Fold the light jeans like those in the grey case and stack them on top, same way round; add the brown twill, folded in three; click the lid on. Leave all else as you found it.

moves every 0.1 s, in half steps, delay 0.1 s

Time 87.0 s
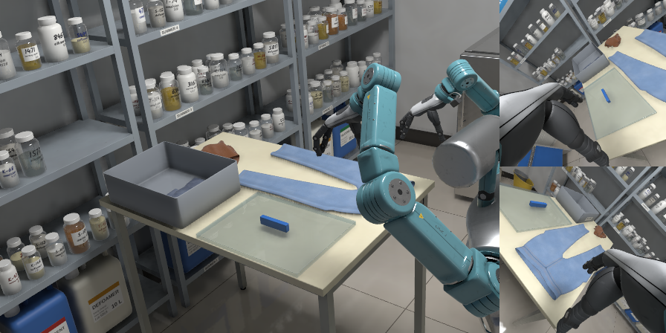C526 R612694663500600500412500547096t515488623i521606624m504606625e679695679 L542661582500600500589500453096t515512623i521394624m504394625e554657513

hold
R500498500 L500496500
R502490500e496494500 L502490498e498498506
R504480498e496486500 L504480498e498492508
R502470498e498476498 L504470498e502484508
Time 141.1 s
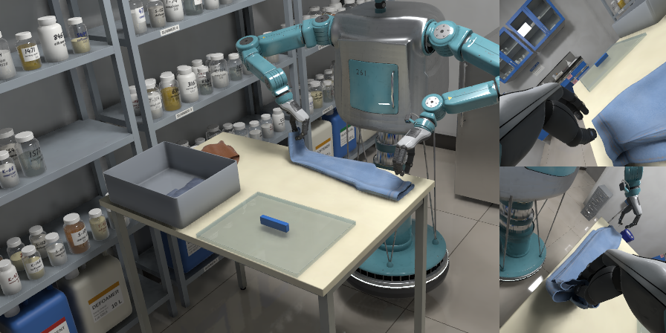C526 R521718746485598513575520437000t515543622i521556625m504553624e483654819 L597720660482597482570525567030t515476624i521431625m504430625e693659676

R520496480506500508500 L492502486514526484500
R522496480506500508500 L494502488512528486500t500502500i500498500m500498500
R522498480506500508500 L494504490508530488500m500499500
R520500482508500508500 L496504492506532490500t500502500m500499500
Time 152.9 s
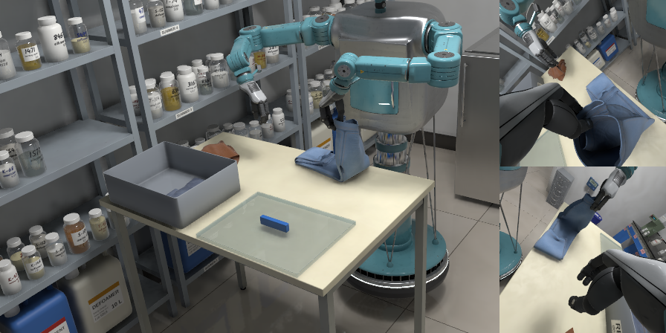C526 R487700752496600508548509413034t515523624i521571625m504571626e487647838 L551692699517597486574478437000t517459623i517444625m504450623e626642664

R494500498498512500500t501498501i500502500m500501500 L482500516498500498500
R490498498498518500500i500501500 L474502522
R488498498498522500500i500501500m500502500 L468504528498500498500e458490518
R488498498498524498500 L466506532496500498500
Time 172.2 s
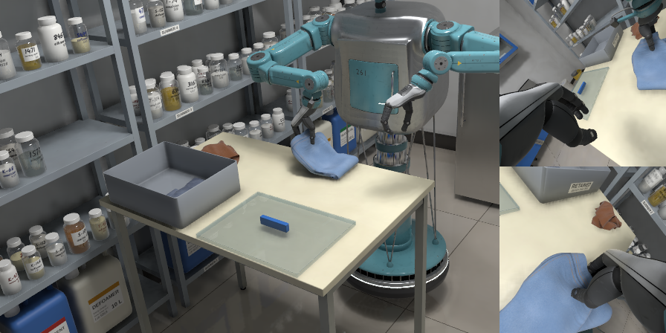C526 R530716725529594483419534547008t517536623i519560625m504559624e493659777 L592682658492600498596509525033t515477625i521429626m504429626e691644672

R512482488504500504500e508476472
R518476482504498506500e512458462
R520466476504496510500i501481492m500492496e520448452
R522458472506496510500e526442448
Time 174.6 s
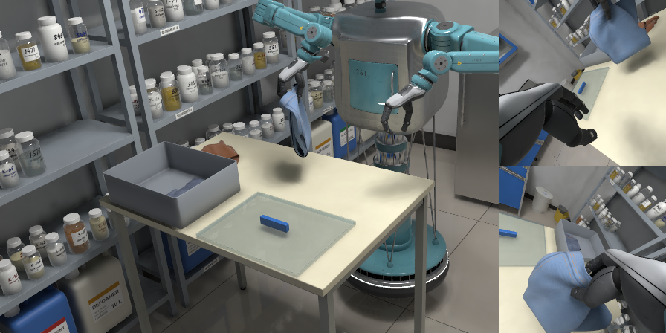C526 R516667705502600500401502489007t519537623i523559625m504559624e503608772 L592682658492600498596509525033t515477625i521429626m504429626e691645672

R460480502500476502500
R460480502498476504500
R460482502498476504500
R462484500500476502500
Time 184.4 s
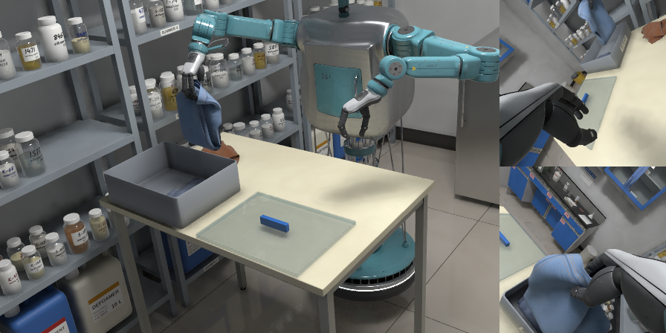C526 R439655703497600494450493414007t520537624i521560625m505557624e454619799 L560682657492600498596509526033t515477625i521429626m504429626e659645671

R498498498500498500500
R496498494500494500500
R494500492500490500500
R492500488500488500500
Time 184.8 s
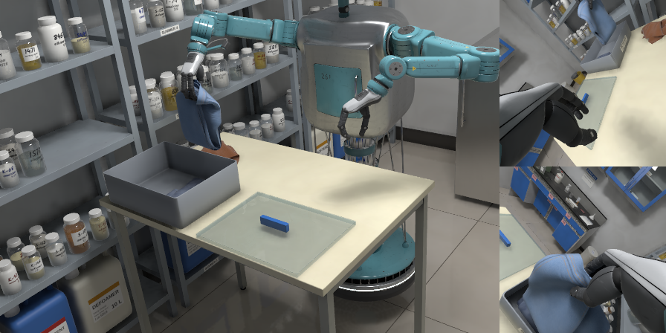C526 R439655702497600494452493412007t520537624i521560625m505557624e454619799 L560682657492600498596509526033t515477625i521429626m504429626e659645671

R490498486500488500500
R490498486500486500500
R490498486500486500500
R490498488500488500500
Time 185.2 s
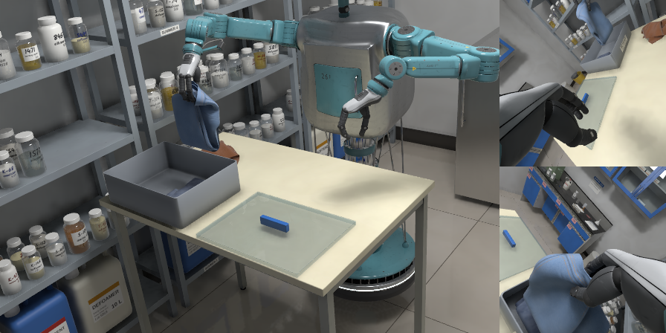C526 R437655699497600494461493408006t520537624i521560625m505557624e454620796 L560682657492600498596509526033t515477625i521429626m504429626e659645671

R492498490500490500500
hold
R498498498500496500500
hold
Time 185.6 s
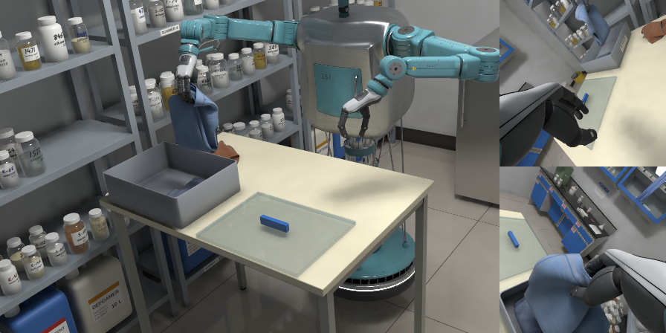C526 R435655698498600494466493406006t520537624i521560625m505557624e455622794 L560682657492600498596509526033t515477625i521429626m504429626e659645671

hold
hold
R500500500
hold
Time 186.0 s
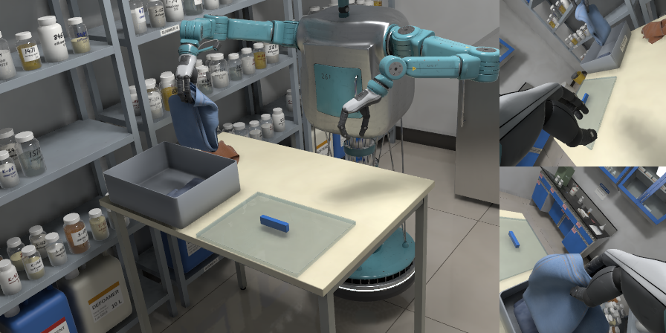C526 R435655697498600494467493406006t520537624i521560625m505557624e455622794 L560682657492600498596509526033t515477625i521429626m504429626e659645671

hold
hold
hold
R500500500 L500502500
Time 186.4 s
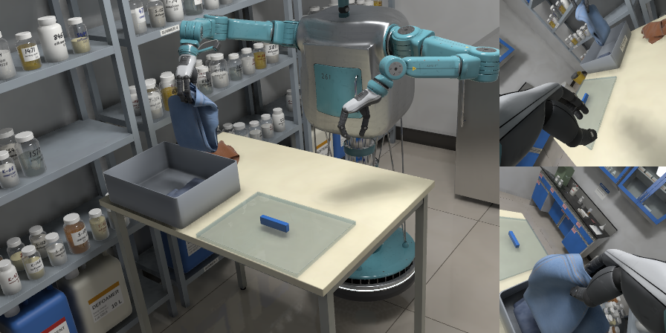C526 R435655697498600494467493406006t520537624i521560625m505557624e455622794 L560682657492600498596509526033t515477625i521429626m504429626e659645671

R500512498e494532496 L500512500e498520498
R500530498e486568490 L500530500e496544496
R498548498e482592488 L498546498e496562494
R496552498e482596488 L498554498e496564494
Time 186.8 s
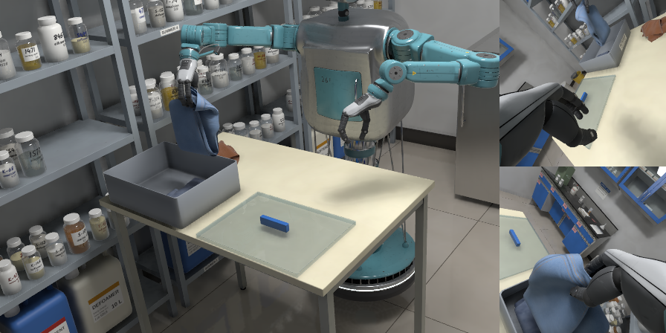C526 R435660697498600494467493406006t520537624i521560625m505557624e453629793 L560687657492600498596509526033t515477625i521429626m504429626e658649671

R500558500e484598488 L500560500502500500500e498564496
R500550500e486584488 L502552500e498556496
R500546500e488576488 L500546500e498552496
R502542500e490568488 L500542500e498548496
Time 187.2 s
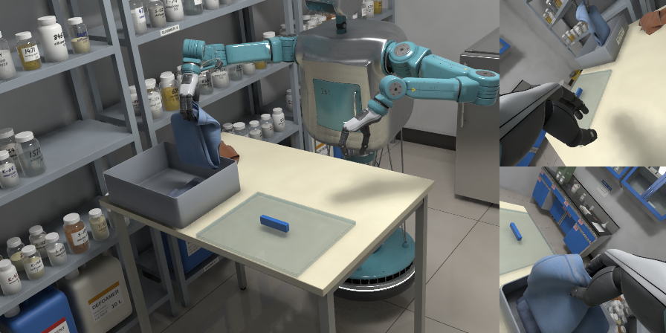C526 R435672697498600494467493406006t520537624i521560625m505557624e449653790 L559700657492600498596508526033t515477625i521429626m504429626e658665670

R502534502e490560490 L500536500e500542496
R502530502e490562486 L502534502e500540496
R502526502e490564482 L502528502498500500500e500542494
R502514502e496552482 L500516502e498534494
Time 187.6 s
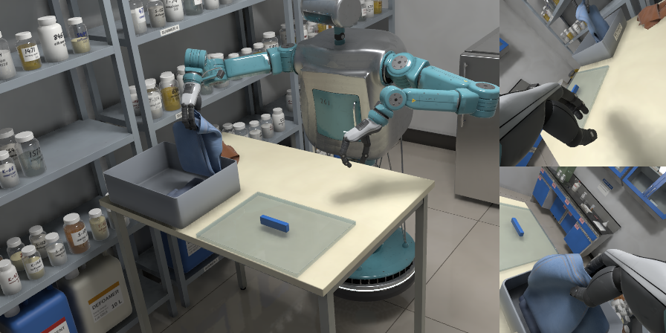C526 R435680697498600493467493406006t520537624i521560625m505557624e447666787 L560707657492600498596508526033t515477625i521429626m504429626e658674669

R502500502e500528488 Le498516498
L502498502
hold
hold
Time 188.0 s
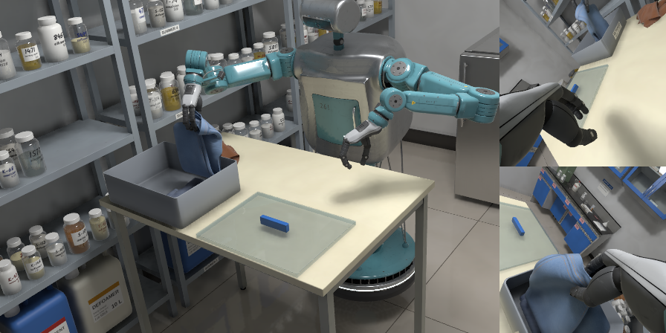C526 R435679698498600493467493406006t520537624i521560625m505557624e447670786 L560707658492600497596509526033t515477625i521429626m504429626e658676669

hold
hold
hold
hold
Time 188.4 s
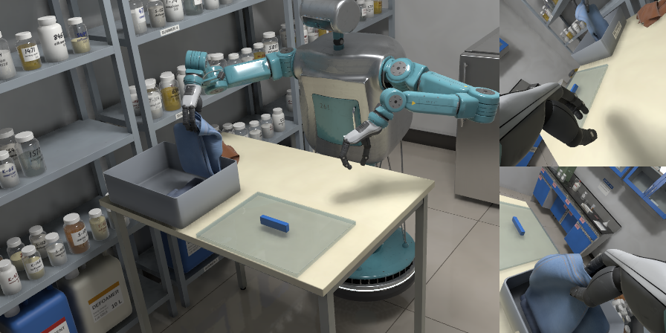C526 R435680697498600494467493406006t520537624i521560625m505557624e447670786 L560707658492600497596508526033t515477625i521429626m504429626e658676669

hold
hold
hold
hold
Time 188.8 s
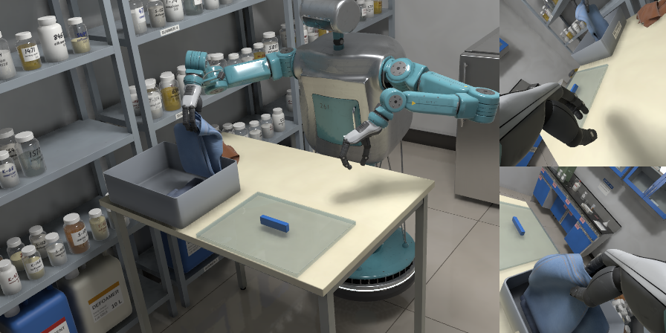C526 R435680697498600494467493406006t520537624i521560625m505557624e447670786 L560707657492600497596508526033t515477625i521429626m504429626e658676669

hold
hold
hold
hold
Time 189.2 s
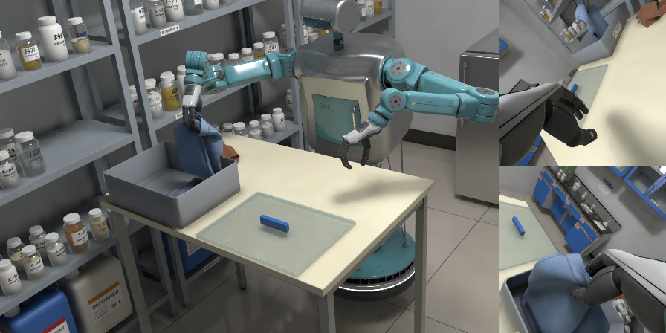C526 R435680697498600494467493406006t520537624i521560625m505557624e447670786 L560707657492600497596509526033t515477625i521429626m504429626e658676669

hold
hold
hold
hold
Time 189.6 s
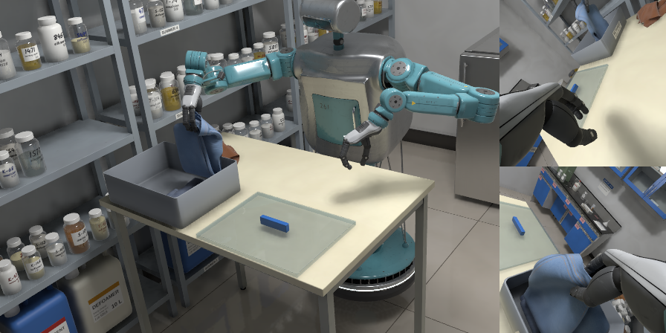C526 R435680697498600494467493406006t520537624i521560625m505557624e447670786 L560707657492600497596508526033t515477625i521429626m504429626e658676669

hold
hold
hold
hold
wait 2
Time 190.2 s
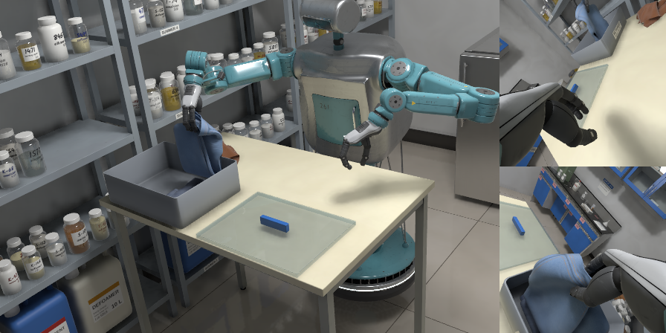C526 R435680697498600494467493406006t520537624i521560625m505557624e447670786 L560707657492600497596508526033t515477625i521429626m504429626e658676669

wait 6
R500502500
R500506500
R500514500
R500522500
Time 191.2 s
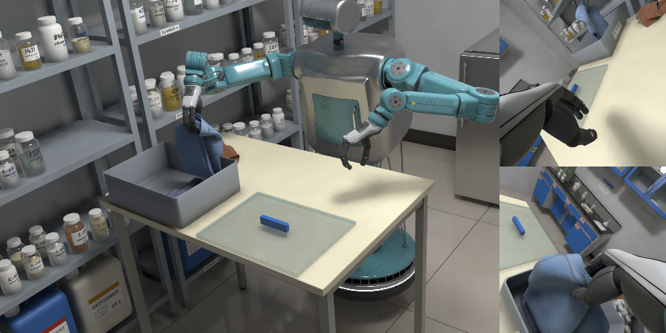C526 R435681697498600494467493406006t520537624i521560625m505557624e447671786 L560707657492600497596508526033t515477625i521429626m504429626e658676669

R500530500
R498536500
R498540498
R496540496
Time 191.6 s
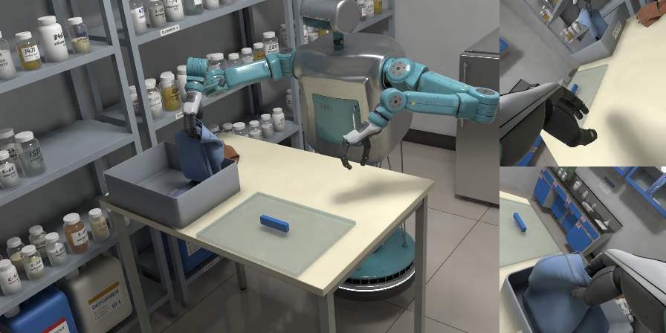C526 R435687697498600494467493406006t520537624i521560625m505557624e447674787 L560707657492600497596508526033t515477625i521429626m504429626e658676669

R490532488498502500500
R482524480498504500500
R476516474498506502500
R474512472498506502500
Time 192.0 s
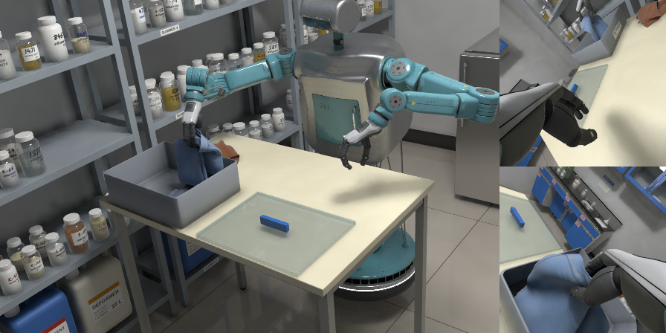C526 R433694695498600493466492406006t520537624i521560625m505557624e448677787 L560707658492600497596508526033t515477625i521429626m504429626e658676669

R474510472496506502500
R476510472496506502500
R476514472498506502500
R476518472498506502500
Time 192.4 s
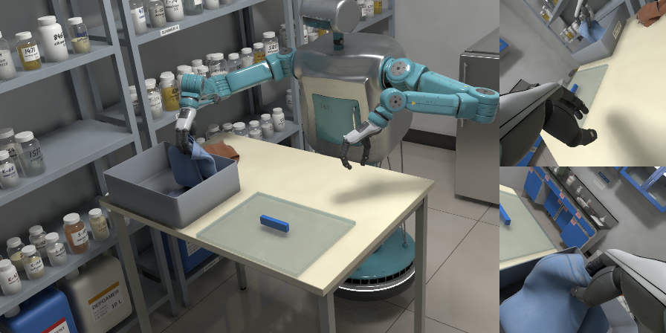C526 R427697688496600491461490408006t520537624i521560625m505557624e450677780 L560707658492600497596508526033t515477625i521429626m504429626e658676669

R476520474496506502500
R478522476496506502500
R480524476496506502500
R480528476498506502500t499527488
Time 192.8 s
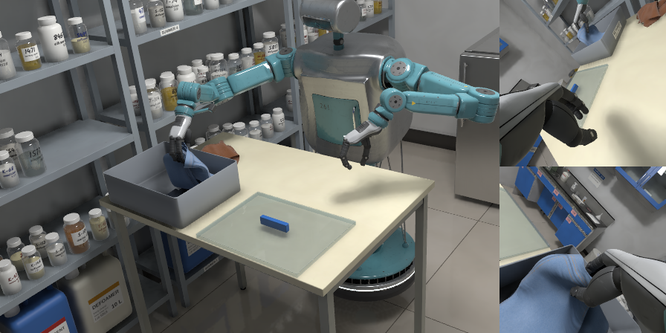C526 R423701683495599489458488410006t520537624i521560625m505557624e451678777 L560707658492600497596508526033t515477625i521429626m504429626e658676669

R480528478498506502500
R482530478496506502500
R482530480496508502500
R484532482
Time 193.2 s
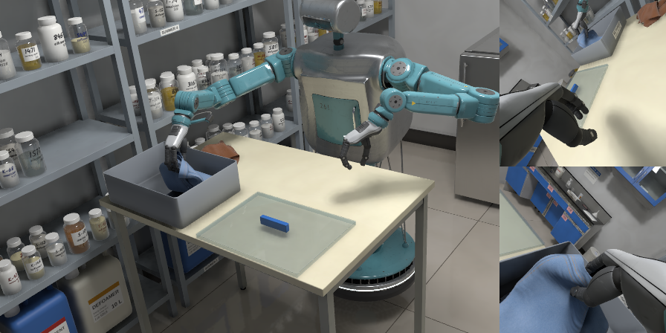C526 R419707678494599488454486412006t520537624i521560625m505557624e454680772 L560707657492600497596508526033t515477625i521429626m504429626e658676669

R484534484498504502500
R486536484
R488536486496502502500
R488536488
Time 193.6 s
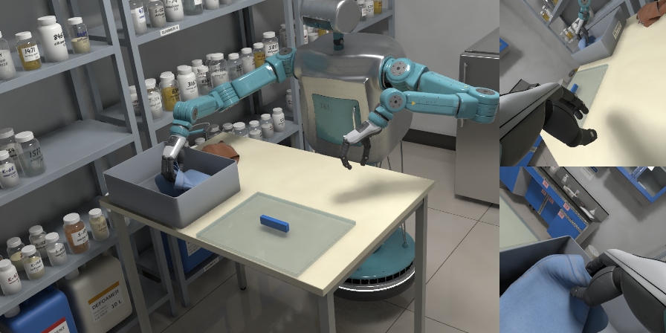C526 R415714674493599487451485414006t520537624i521560625m505558624e456682768 L560707658492600497596508526033t515477625i521429626m504429626e658676669

R488538490496500502500
R490538490
R492534492498500502500
R496526494
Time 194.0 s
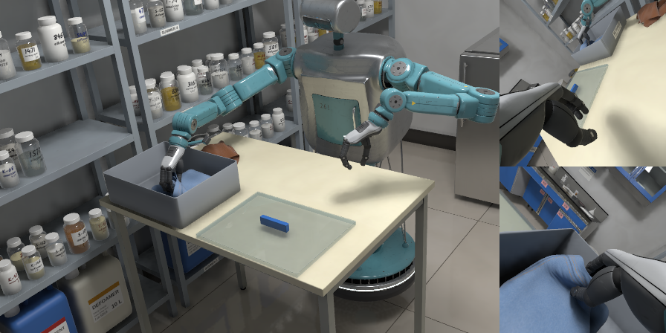C526 R413722672492598484451482415007t520537624i521560625m505558625e459684765 L560707657492600497596508526033t515477625i521429626m504429626e658676669

R496520498m500491496
R498514498
R500512500
hold
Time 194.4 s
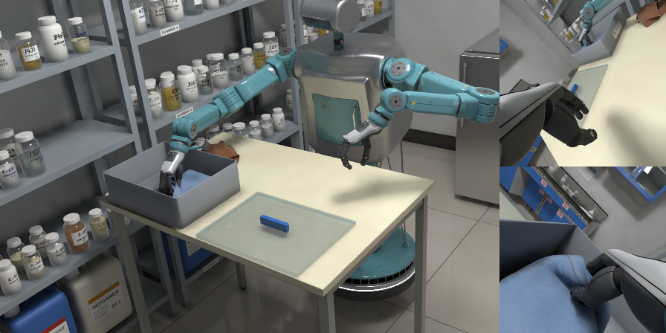C526 R412725670491598483451481415007t520537624i521560625m504558625e460685764 L560707658492600497596509526033t515477625i521429626m504429626e658676669

R500510502
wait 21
R498506498500502500500t499524490i499481493m500492497
R496504496t497513495i499489496m500497498
R496504494502500500500t496497500i499500499m500504500
R496504494t496495501i499501500m500503500
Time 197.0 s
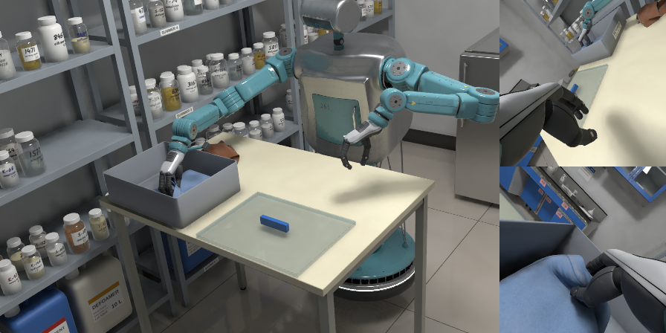C526 R412725670491598483451481415008t519537624i522561626m504559625e461684762 L560707658492600497596509526033t515477625i521429626m504429626e658676669

R496502492502500498500t495489500i500506499m500508500
R494502494502500498500t496494500i500502499m500503500
R494502494504500498500t496489500i500507499m500508500
R494502494t496492500i500504500m500503500
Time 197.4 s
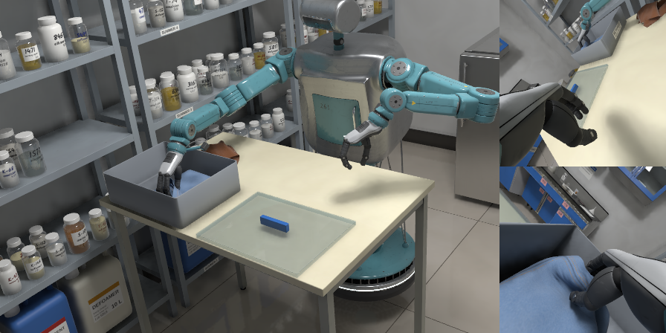C526 R411725668492599485451483415022t517529624i521566625m504566625e464681757 L560707657492600497596509526033t515477625i521429626m504429626e658676669

R496502494t496487500i500510500m500506500
R496504496502500500500t497489500
R498504500504500498500t497490500i500503500
R502504502i500498500
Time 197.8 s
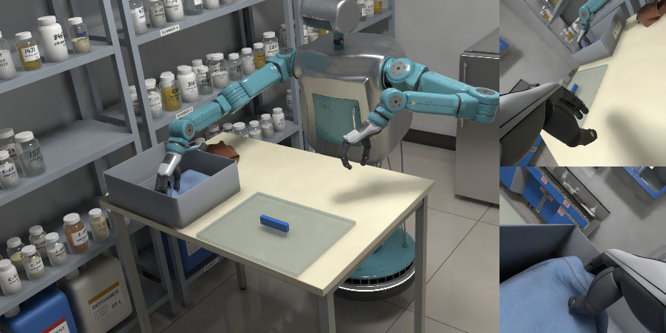C526 R410725667492599486451484414038t515521624i521575625m504572625e467677753 L560707658492600497596509526033t515477625i521429626m504429626e658676669

Rt499497501i500500501m500499500
Rt501506500i500498500m500498499
R500500500t502512499i500496499m500496499
R500496500t502515498i500492499m500495499
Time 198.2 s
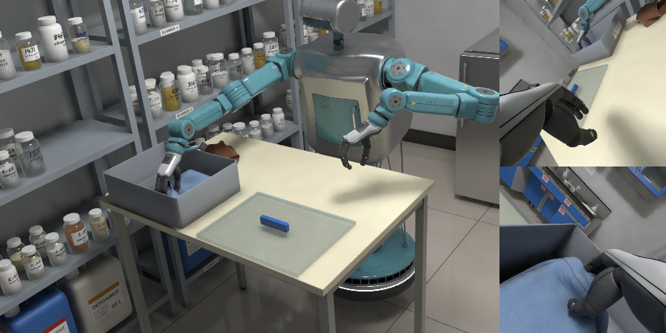C526 R411725668493599488451486414037t514520624i521574625m504572625e468676752 L560707658492600497596509526033t515477625i521429626m504429626e658676669

R498486500t501511498i500495499
R500478500498500502500t500505500
R500466500t500500501m500498500
R500462500496500502500t500498501i500501501
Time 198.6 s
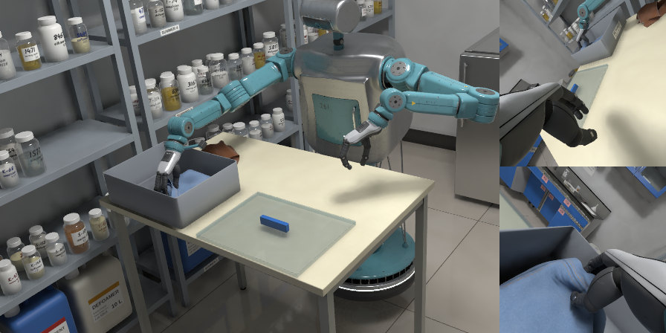C526 R410722668493599487451485414022t516530623i521569624m504568624e466677754 L560707657492600498596509526033t515477625i521429626m504429626e658676669

R500454500496500502500m500499501
R502456502496500502500e482490520
R502456504496500502500e480488524
R504458506496500502500t499500500i500499500m500499500
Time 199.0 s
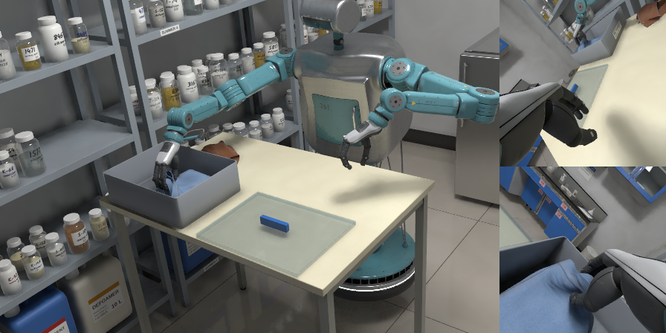C526 R411714668491598485451483415025t516528624i521570625m504566625e462676758 L560707657492600497596509526033t515477625i521429626m504429626e658675669

R506458506t499499500
R508458508498500500500
R510460510
R510462512t500496500i500501500m500504500
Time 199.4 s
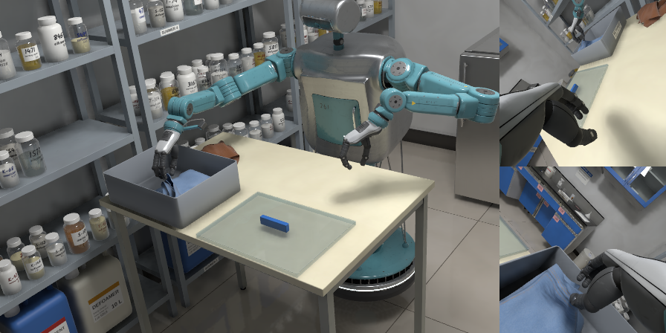C526 R412704669490598483451480415025t515527624i521569625m504566625e458674763 L560707657492600497596509526033t515477625i521429626m504429626e658676669

R512462516502502500500t500494500i500504500m500507500
R516464518
R518468520504502498500
R518470520504502496500
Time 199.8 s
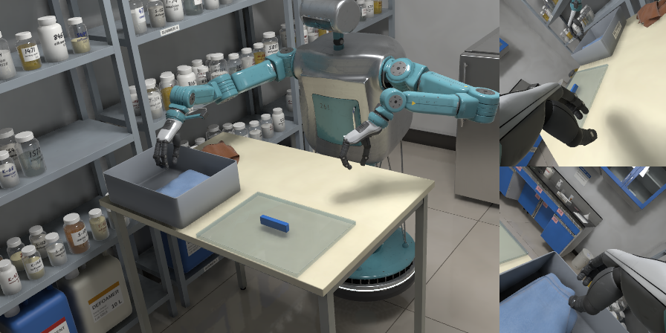C526 R414697672490598484450481416034t515522624i521572625m504571625e456672766 L560707657492600497596509526033t515477625i521429626m504429626e658676669

R516474518504504496500
R514482516
R510488510504502498500
R504494506
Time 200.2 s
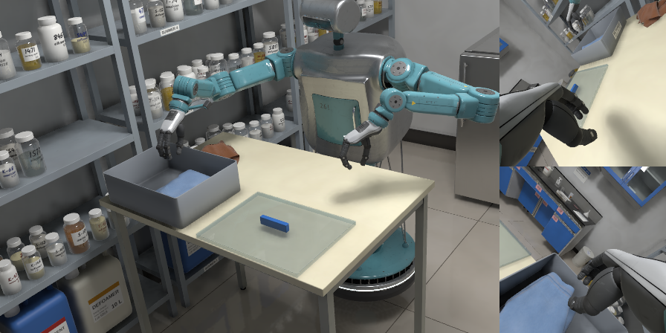C526 R418691677491599486448484416036t515521624i521573625m504572625e454671769 L560707658492600497596509526033t515477625i521429626m504429626e658676669

hold
R500500502
hold
hold
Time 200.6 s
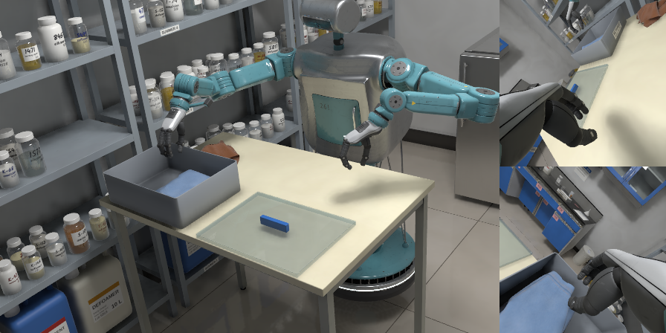C526 R418690677492599487447485416036t515521624i521573625m504573625e454670769 L560707657492600497596508526033t515477625i521429626m504429626e658676669

hold
R502498504500498500500
R504496512
R506494526502496498500
R510490540504494496500
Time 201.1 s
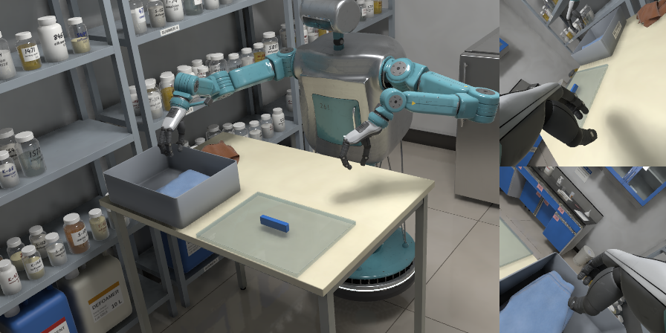C526 R419690679492599488448485416036t515521624i521573625m504573625e452671772 L560707657492600497596509526033t515477625i521429626m504429626e658676669

R512488556506492496500
R513486568508490496500
R515488572508490496500
R517488574508488494500e482496560
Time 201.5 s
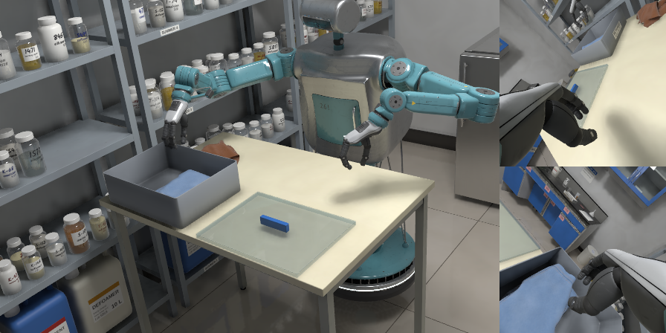C526 R421688689495599491453489413036t515521624i521573625m504573625e449672780 L560707657492600498596509526033t515477625i521429626m504429626e658676669

R515490574510486494500e486494560
R513492574510486496500
R513496574510486496500
R513498574510486494500
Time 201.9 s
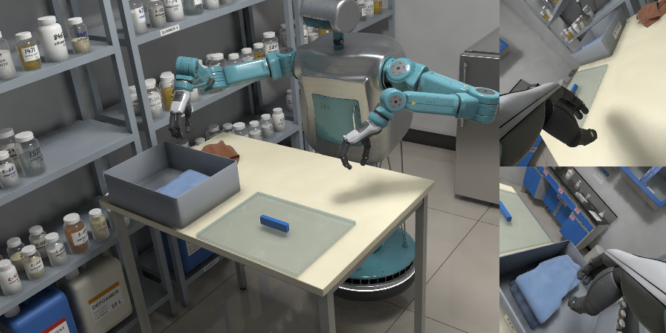C526 R425686705498600497461496408036t515521624i521573625m504573625e446671792 L560707658492600497596509526033t515477625i521429626m504429626e658675669

R513496574508484494500
R513500574508484496500
R513502576510484498500
R511504574510482498500
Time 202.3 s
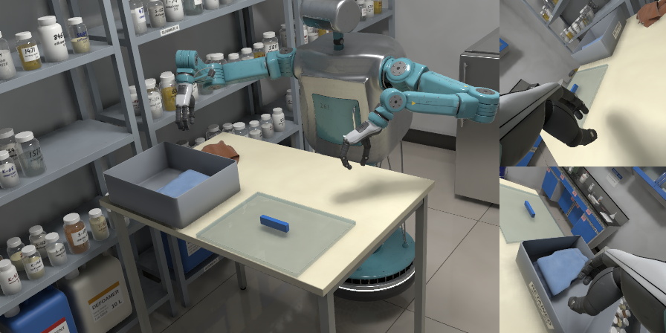C526 R428685721501600503471503404036t515521624i521573625m504573625e445672805 L560707658492600498596509526033t515477625i521429626m504429626e658675669

R511508574510480496500
R511510574510480496500
R511512574512480498500
R509514572512480498500
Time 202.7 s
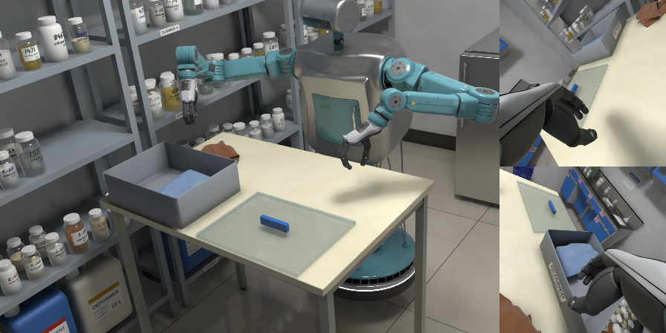C526 R430687738501600510485510402036t515521624i521573625m504573625e446672817 L560707658492600498596509526033t515477625i521429626m504429626e658675669

R509516572510478498500
R509518572510478498500
R509520572510478500500
R509522570510478500500
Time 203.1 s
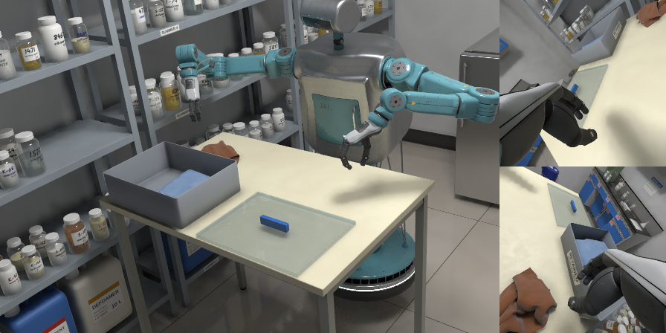C526 R432690753500598517500517402036t515521624i521573625m504573625e448671829 L560707658492600498596509526033t515477625i521429626m504429626e658675669

R508520560508480500500
R504516546508484500500
R504512530506490500500
R502508518504494500500
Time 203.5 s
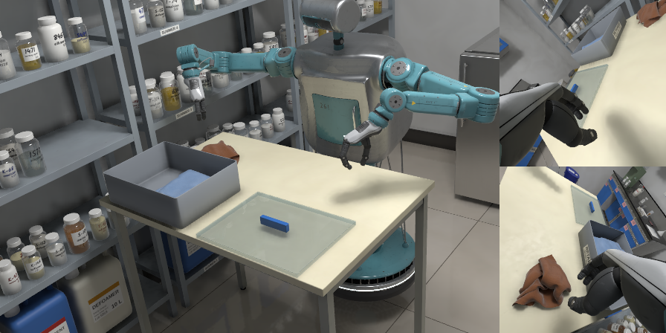C526 R433694767496597524515524404036t515521624i521573625m504573625e453668840 L560707658492600497596509526033t515477625i521429626m504429626e658675669

R500504510
hold
hold
hold
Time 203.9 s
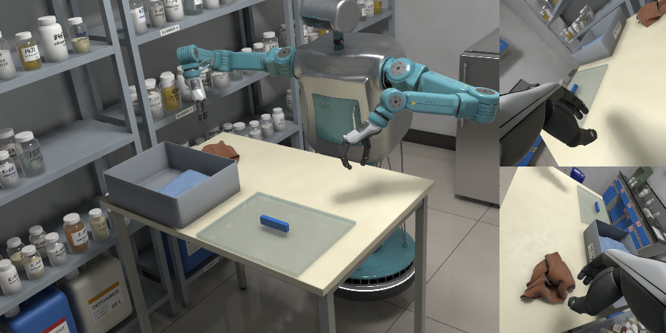C526 R433695769495597525517525405036t515521624i521573625m504573625e453668841 L560707658492600497596508526033t515477625i521429626m504429626e658675669

R502502502
R504508506498502498500
R508514512494506498500
R510522520492510500500
R514530526490512500500
